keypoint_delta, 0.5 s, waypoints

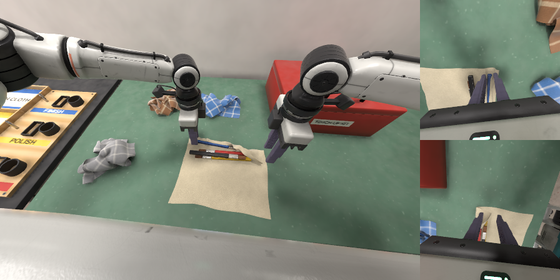R 183 389 232, 0 100 0, -12 0 -99, 40. L -57 445 326, 1 100 0, 2 0 100, 22. Base. Head 6 54. Camera 1269, 0 81 58, 100 0 0

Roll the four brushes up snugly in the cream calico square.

R500500500 L500505500500501495500501504 B500500500
